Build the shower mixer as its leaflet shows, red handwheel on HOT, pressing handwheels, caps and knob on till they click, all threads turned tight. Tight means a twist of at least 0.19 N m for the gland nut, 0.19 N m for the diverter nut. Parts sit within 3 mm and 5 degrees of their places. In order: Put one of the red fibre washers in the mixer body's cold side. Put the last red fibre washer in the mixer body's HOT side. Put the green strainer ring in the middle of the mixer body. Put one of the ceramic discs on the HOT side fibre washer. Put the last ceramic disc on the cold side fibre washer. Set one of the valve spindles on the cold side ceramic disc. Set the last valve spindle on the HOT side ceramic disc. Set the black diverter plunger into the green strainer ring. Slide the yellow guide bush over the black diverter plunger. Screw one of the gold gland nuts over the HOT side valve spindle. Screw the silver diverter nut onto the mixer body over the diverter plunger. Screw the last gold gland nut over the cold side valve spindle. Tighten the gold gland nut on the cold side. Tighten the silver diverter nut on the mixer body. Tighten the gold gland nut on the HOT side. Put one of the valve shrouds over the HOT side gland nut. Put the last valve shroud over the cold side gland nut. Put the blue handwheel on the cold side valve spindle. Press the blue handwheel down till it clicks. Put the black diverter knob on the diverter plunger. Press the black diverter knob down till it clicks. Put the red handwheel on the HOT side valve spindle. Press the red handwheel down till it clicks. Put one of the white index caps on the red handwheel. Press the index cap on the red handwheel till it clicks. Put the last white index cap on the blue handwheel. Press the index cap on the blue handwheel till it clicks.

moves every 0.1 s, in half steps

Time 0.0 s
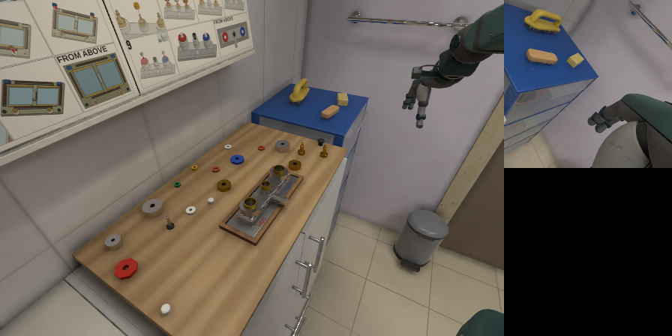C538 R612585418501600500517500598096t515488623i521606624m504606625e595501307

hold
B505500500
B518500500
R497500501 B531500500
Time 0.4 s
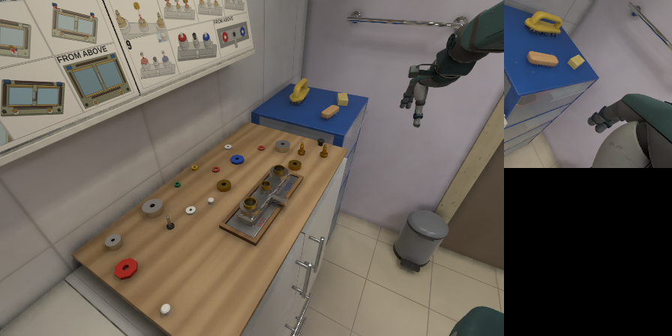C538 R608584420500600500518500598096t515488623i521606624m504606625e592501309

B534500500
B525500500
hold
hold
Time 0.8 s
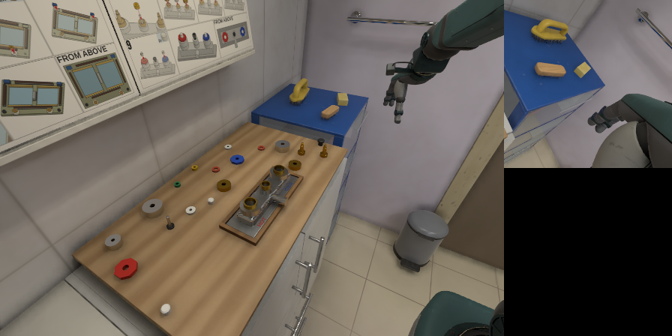C538 R600585424501600500517500598096t515488623i521606624m504606625e583501314

hold
hold
hold
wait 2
Ri499500500m500495500
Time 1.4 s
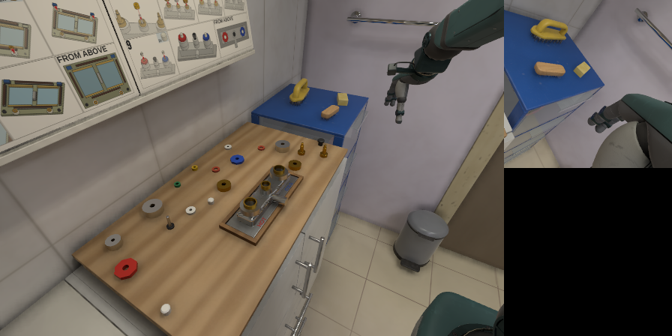C538 R601585424501600500517500598096t515488623i521606624m504606625e584501314

Ri497500500m500471496
Ri495500500m501446477
Ri495500500m502446460
Rm502467455
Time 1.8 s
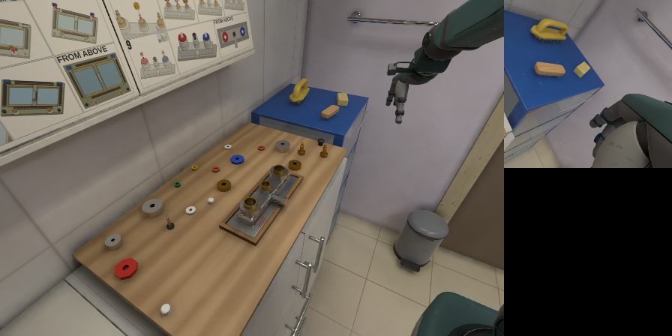C538 R601585424501600500517500598074t515488623i516605624m505549596e584501314

Rm501488470
hold
Rm500500496
hold
R494500499t500508502i500486502m500500499
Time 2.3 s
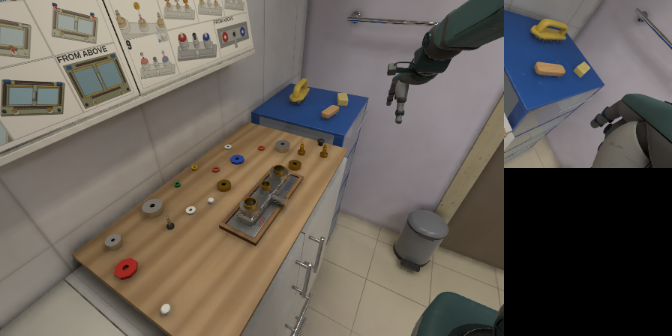C538 R601585424501600500517500598072t515488623i515605624m506544575e584501314

R478502498500496500500t500512501i500483498
R460506497500492500500t500512501i500485496
R441508498500490500500t500510498i500488486
R429510498500488500500t500509494i501488485
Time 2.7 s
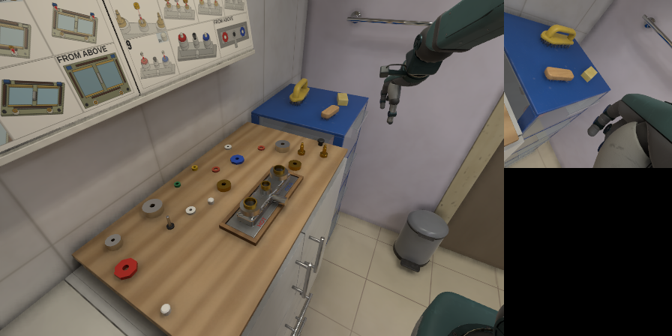C538 R594586424501600500513500599048t515501624i515585619m506543574e582501313

R425512497500486500500t500512486i501489488
R423512496500486500500t500511484i501492494
R420510497500486500500t501511488i500498499
R420510497500486500500t499503498i500498499
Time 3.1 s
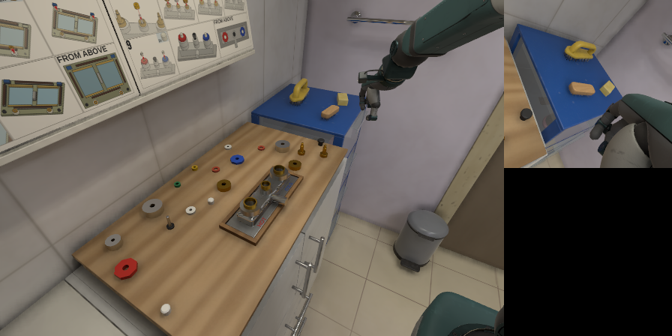C538 R579588423501600500503500600028t516515609i516574607m506543574e577500313

R422512498500486500500t500507500i502491497m500500498
R423512496500488500500t500502498i500498500m501500500
R421512495499488502500t501501497m500500501
R420510497500486500500m500500501
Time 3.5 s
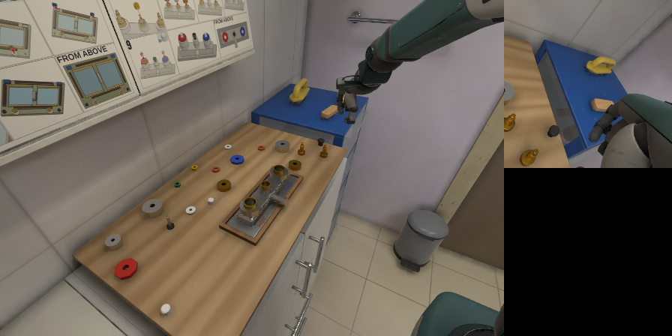C538 R563591423501600500494500600022t516520607i517570607m506543574e573501314

R420510497502486501500t500503498i500497499
R420510497502486501500t501512497i502488496m500500497
R421510495500486500500t500501500i500499500m500501500
R422510498500486500500t500499501i499505501m500500501
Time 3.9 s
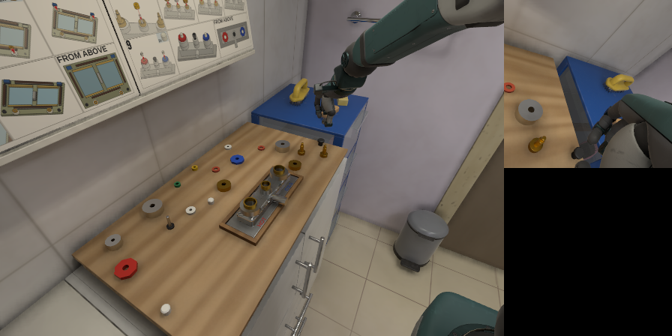C538 R548593422501600500483500599013t517526605i518564605m506543573e568502315

R423512496499488502500
R421512495499488502500
R421510495500488500500
R421512495500486500500
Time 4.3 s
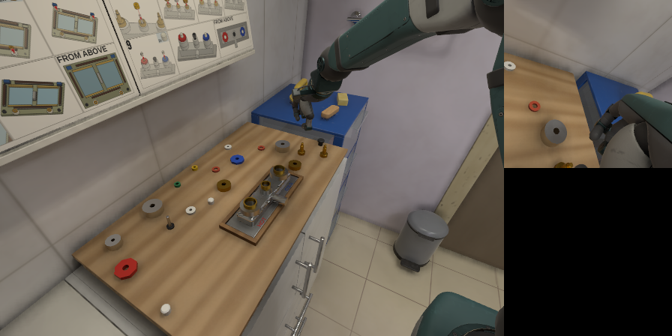C538 R533595422500600500475500597021t516522606i517572607m506543575e563504318

R421512495502486501500
R426510496502488501500
R439508497500490500500
R457504498500494500500
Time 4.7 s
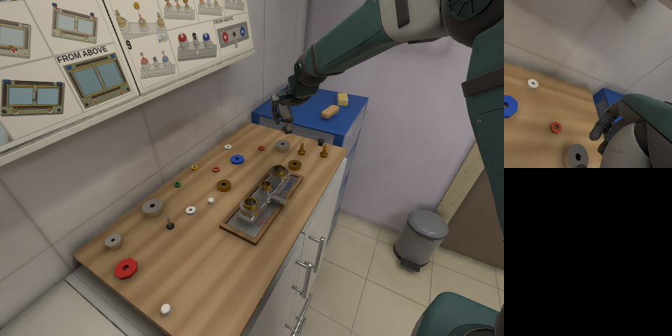C538 R520597421500600500467500594021t516522606i517572607m506543575e558507320

R476504497
hold
hold
R498498499500500500500
R496502502
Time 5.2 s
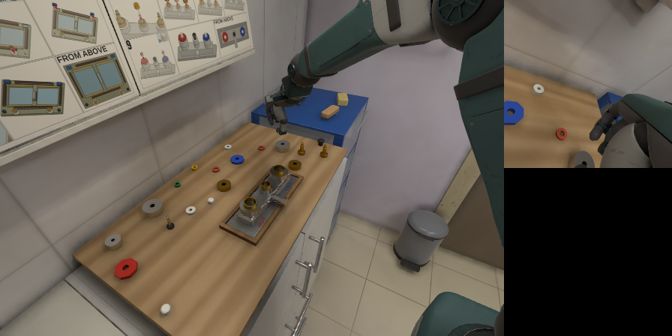C538 R516598421500600500465500594021t516522606i517572607m506543575e557508320

R493516512
R486532524
R477554540500498500500
R469568552
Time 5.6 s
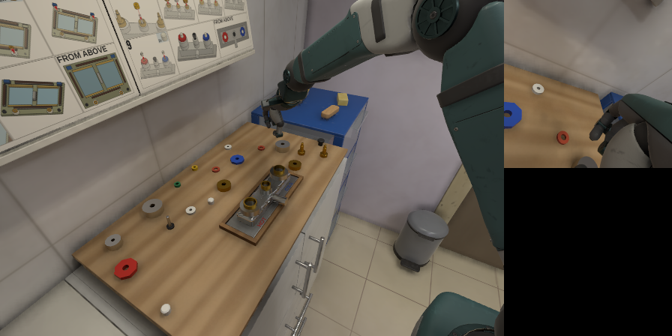C538 R513604426500600500465500594021t516522606i517572607m506543575e555513326

R466576557
R468570553502498501500
R474552540
R483534525
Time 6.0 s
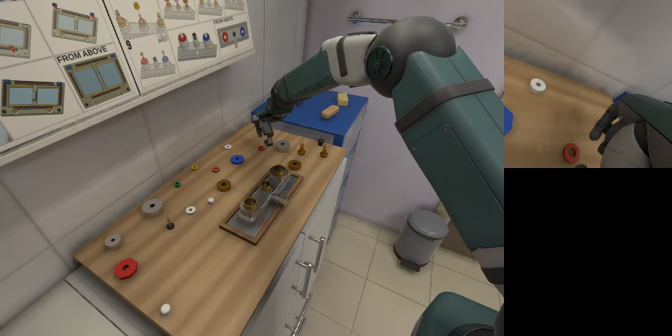C538 R507618436500600500463500593021t516522606i517572607m506543575e550527337

hold
R498504503
R500498500
hold
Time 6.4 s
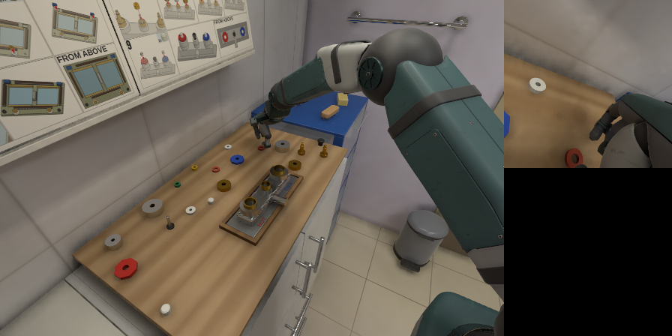C538 R506620438500600500463500593021t516522606i517572607m506543575e549529338

R500504500
R501518503
R500532504
R501536503
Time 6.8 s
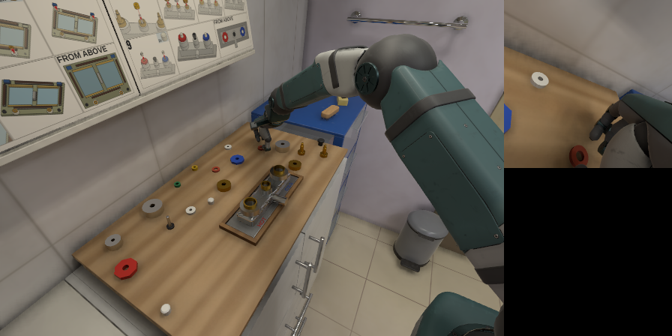C538 R506623438500600500464500593021t516522606i517572607m506543575e549531339

R500530500
R501516498
hold
Ri500500501
Rt501505500i501496501
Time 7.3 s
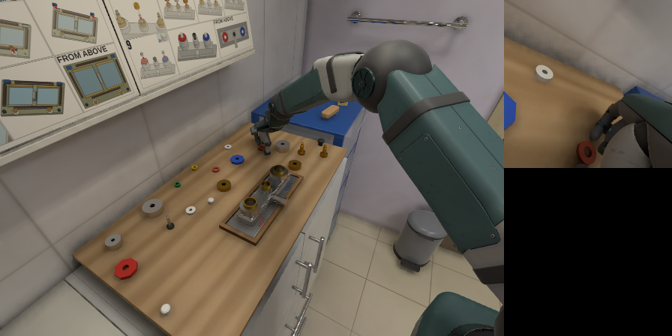C538 R506627438500600500464500593021t516522606i517572607m506543575e548533340

hold
Ri501495500
Ri500495500
Rt500501500i500495500
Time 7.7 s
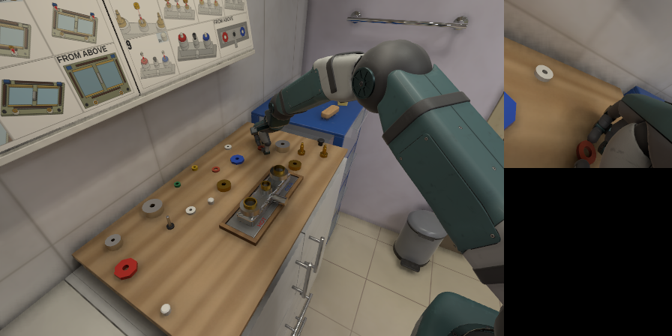C538 R506627438500600500464500593013t517527606i518566607m506543575e548533340

Rt500501500i500496500
Rt500503500i500496500
Rt500499500i500500501
Rt500503499i500497499m500500498
Rt500502499m500500497
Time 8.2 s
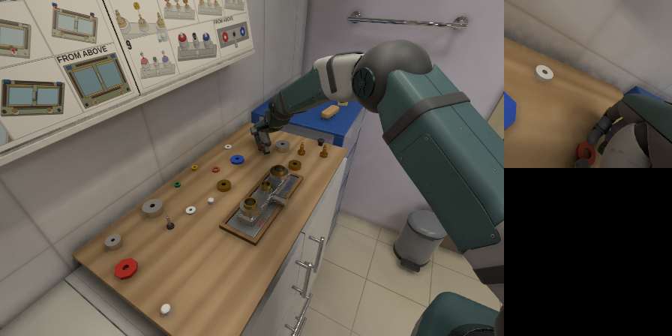C538 R506627438500600500464500593011t517527606i518564608m506543574e548533340

Rt500504499m500500497
Ri500496499m500500497
Rt500503499i501495499
Rt500504498i501495498m500500498
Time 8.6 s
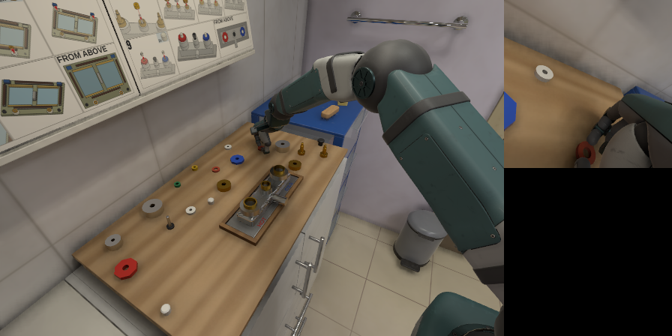C538 R506627438500600500464500593010t518529606i518564608m506543570e548533340

Ri501494498m500500498
R500500500
R500490496t500505498i501493497m500501498
R502478485t500507497i501491496m500501498
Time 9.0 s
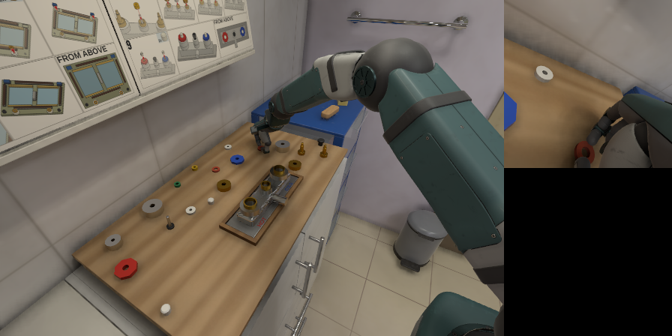C538 R506626438500600500464500593010t518529606i518564608m506544568e548533340

R506468462500498500500
R511462439
R517456417500498500500t500509496i502490495m500500498
R519452405498498499500
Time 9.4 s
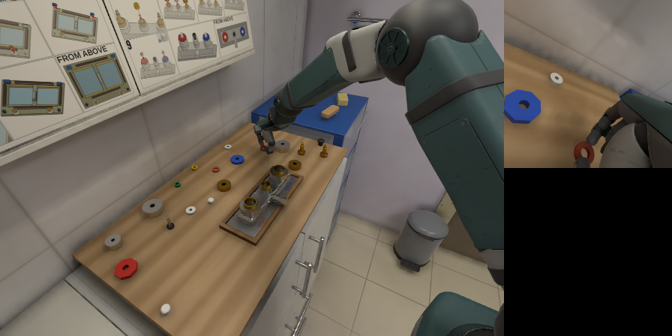C538 R509618424500600501462499593010t518529607i518563608m506544566e551520332

R522452397498496499500t500510496i502489495m500500498
R523452398
R523450398498496499500t501511495i502488494m500500498
R524452400
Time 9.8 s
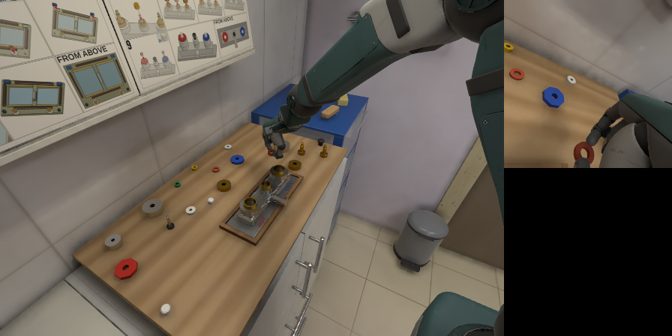C538 R513609406500600501460499592010t517529607i518563608m506544564e556504315

R524456405498498499500
R521466417498498499500
R514490445498498499500
R507508469
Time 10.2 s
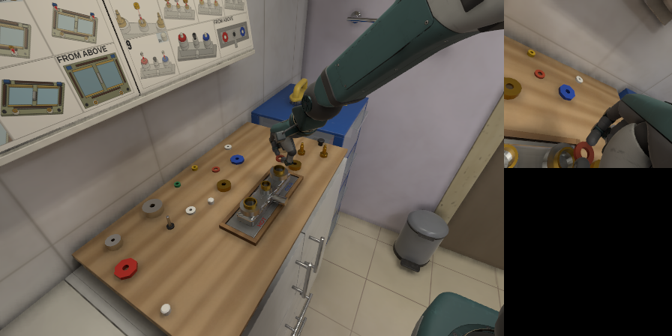C538 R518603389500600501459499591010t518529607i518563608m506544563e561496302

R502510489
R499504497
hold
hold
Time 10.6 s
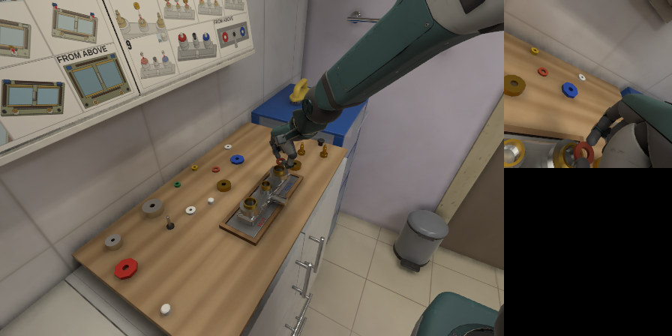C538 R518604388500600500459500591010t518529607i518563608m506544563e561496301

R499502502499504502500
R499508502497508505500
R500514504498512508500
R499518506497516510500
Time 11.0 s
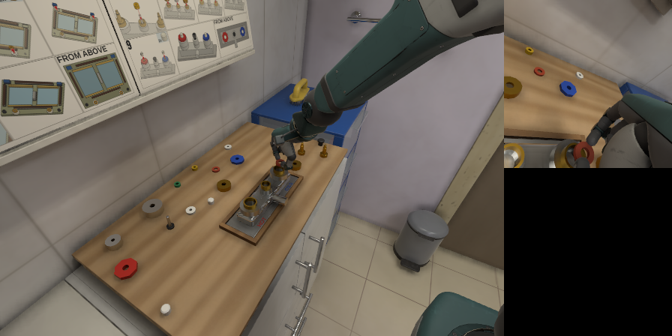C538 R518606389496600498465500593010t518529607i518563608m506544563e561497303

R499520506497516510500
R498522503498512508500
R499522502500506504500
R500518500
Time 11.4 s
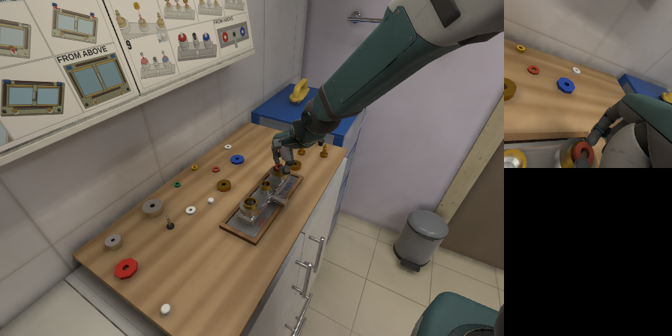C538 R517610390491600497471500596010t518529607i518563608m506544563e560498306

R500510500
hold
hold
Rt500506497i501494497
Rt499500500i500499500
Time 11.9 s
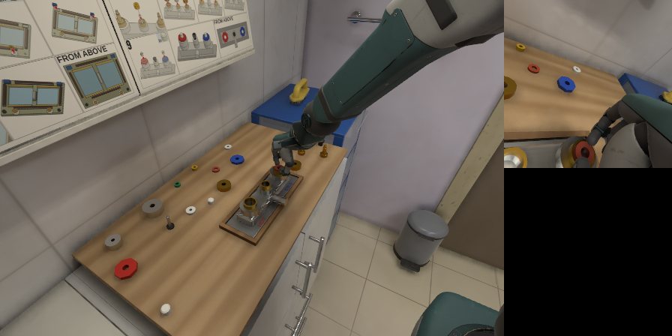C538 R517611390491600497471500596010t518529607i518563608m506544563e560499306

Rt500498500i500502500
Rt499495500i499504500
Rt499495501i499505500
Rt500496500
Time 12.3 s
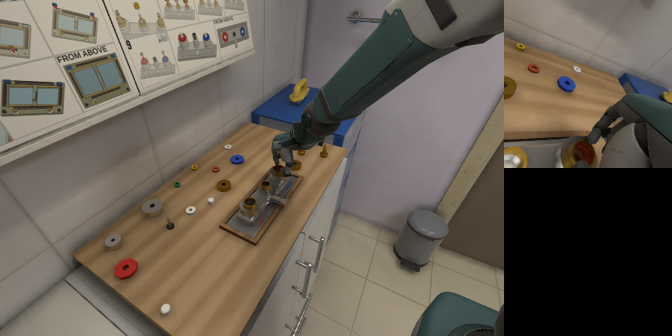C538 R517611390491600497471500596016t517525607i517567608m506544563e560499306

hold
Ri499502501
R500494500t499497500i499507500m500499504
R497480501t499498500i499507500m500499507
R483472509500496500500i499504500m500498507
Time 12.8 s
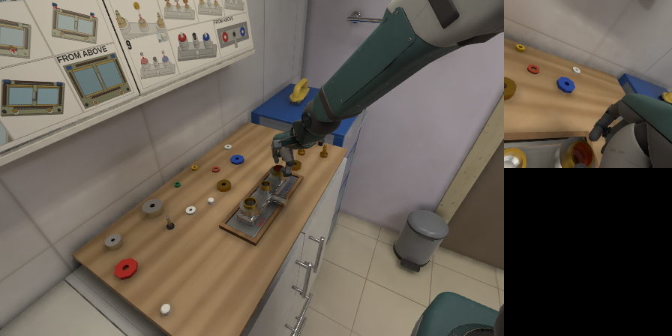C538 R517610390491600498471500596021t517522607i516573608m506543567e560498306

R459478522499492497500i500499500m500500506
R435496536500486496500m500501504
R418514540503482495500m500501503
R411526540503480495500
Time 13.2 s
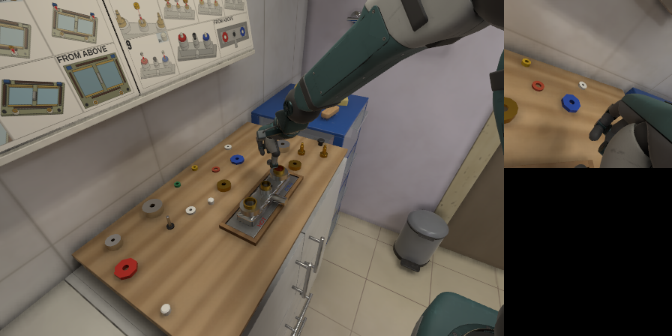C538 R506608396494600497463500593021t517522607i517572608m506544573e555502311

R406530537503480495500m500500501
R405532535503482495500m500500501
R405532532504482498500
R407530528504482498500
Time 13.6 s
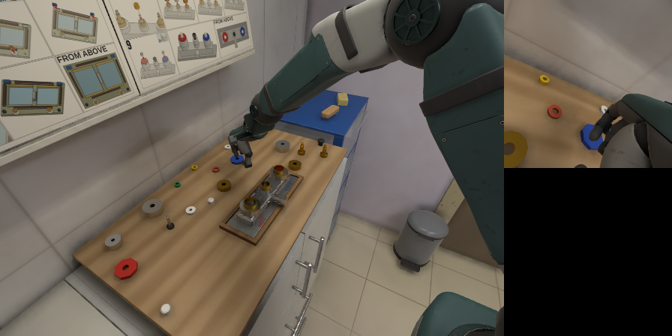C538 R489614403497600498452501588021t516522607i517572608m506544574e544512320

R412526523504484498500
R428520516504486498500
R447514511503490499500
R471508506
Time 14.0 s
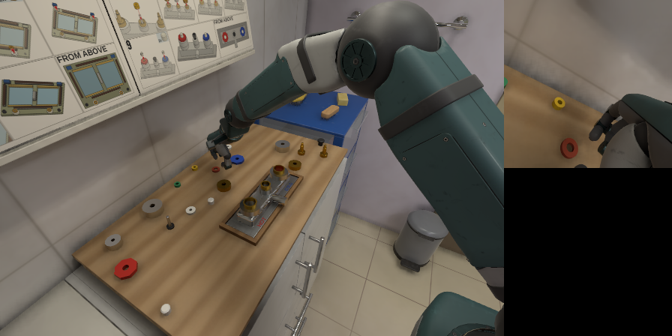C538 R473619408500600499442501581021t516522607i517572608m506544574e536522325

R487504502502498501500
hold
hold
hold
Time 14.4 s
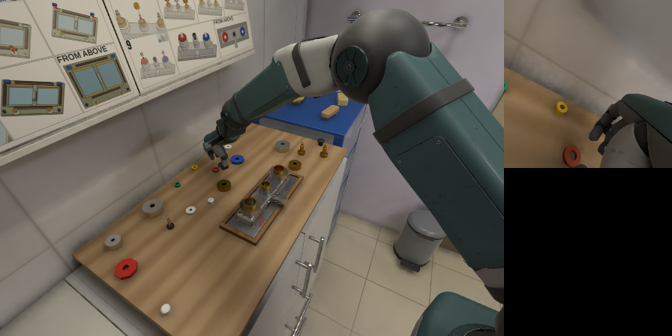C538 R471620408500600500441500581021t516522607i517572608m506544574e536523325

R496516500
R493532500
R493538500
R496530500
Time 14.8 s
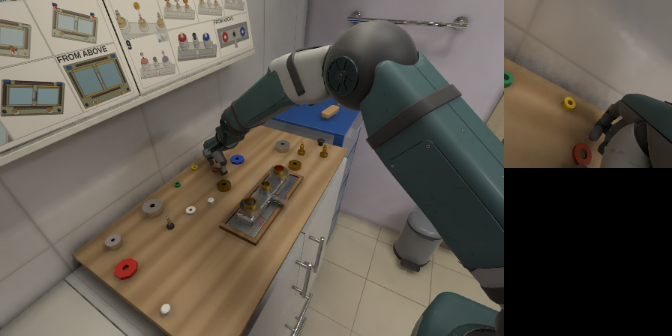C538 R470626409500600500441500581021t516522607i517572608m506544574e534526327

R498518499
hold
hold
Rt501505500i501495500
hold
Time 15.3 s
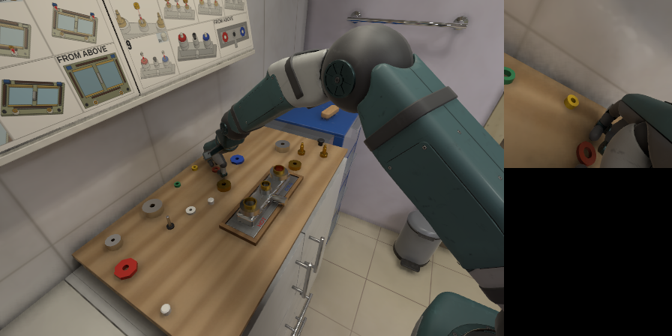C538 R470627409499600500441499581020t517522607i517571608m506544574e534527327

hold
Ri500495501
hold
Rt500502500i500495500
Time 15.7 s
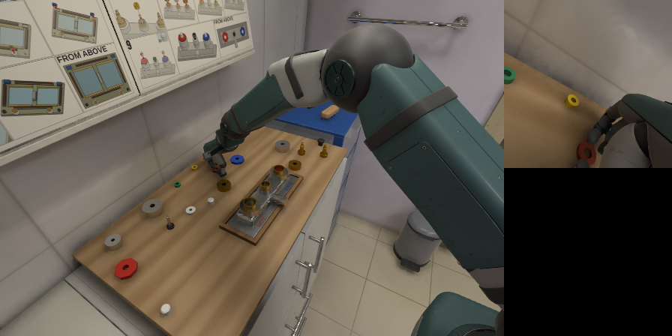C538 R470627408499600500441500581012t517527607i517565608m506544574e534527327

Rt500503500i501495500
Rt500501500i500499500
Rt500502499i500497499m500500499
Rt500502498m500500497
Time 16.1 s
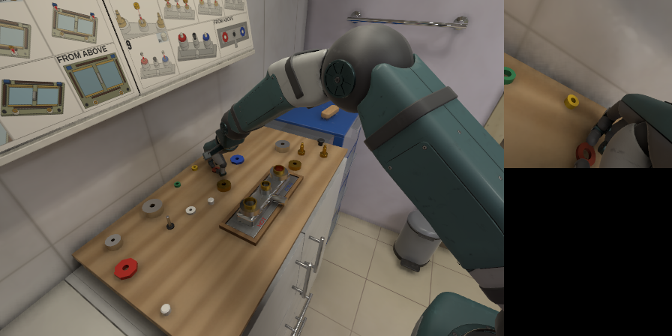C538 R470627408499600500441500581011t517528607i518563608m506544574e534527327

Rt501504498i501495498
Rt500504498m500500497
Ri501494498m500500497
Rt499505498i501493498m500500497
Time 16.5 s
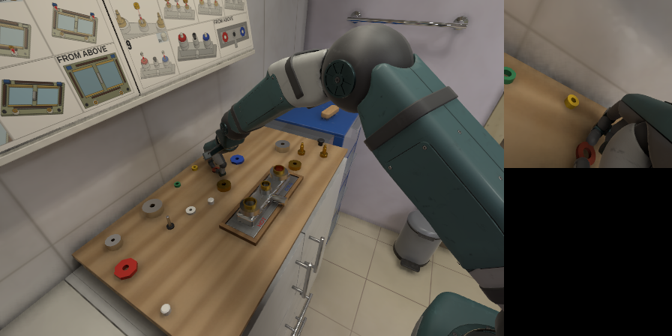C538 R470627408500600500441500581010t518528607i518563608m506544570e534527327

hold
R500502500t500506498i502492497m500500498
R501494498
R504484493t500507497i501491496m500501498
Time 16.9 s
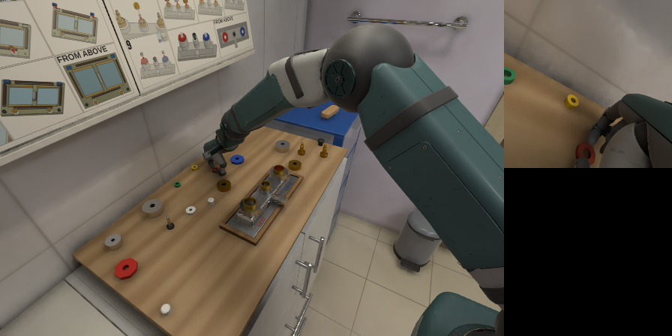C538 R470626408500600500441500581010t518528607i519563608m506544568e534526327

R511476474500498500500
R520474454t500508495i501490495m500500498
R531470432500498500500
R539468418498496499500t500510495i502489495m500500498
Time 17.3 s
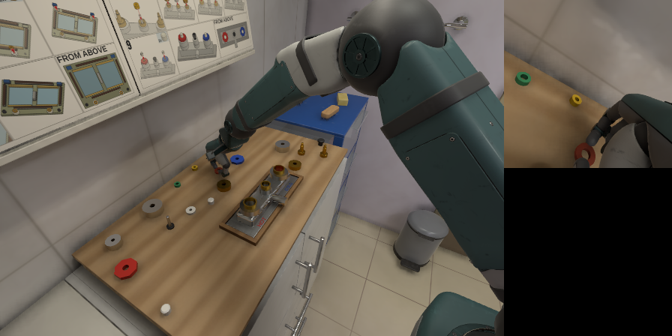C538 R473622402499600500441499580010t518528607i518563608m506544566e537518321

R543466412
R544466410500496500500
R546464411500496500500i502488494m500501498
R547464412498496499500
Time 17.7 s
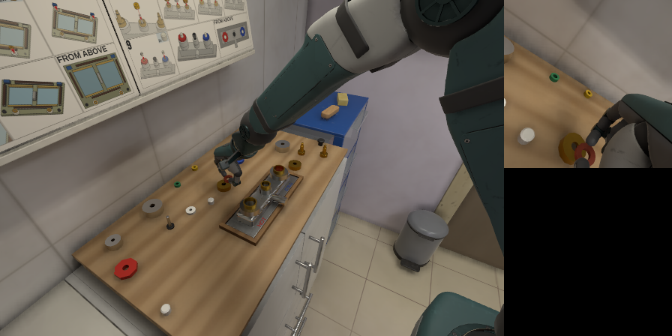C538 R483614382499600501438499579010t518528607i518563608m506545564e545504309

R546466414
R546466414498496499500
R545468420
R542472429
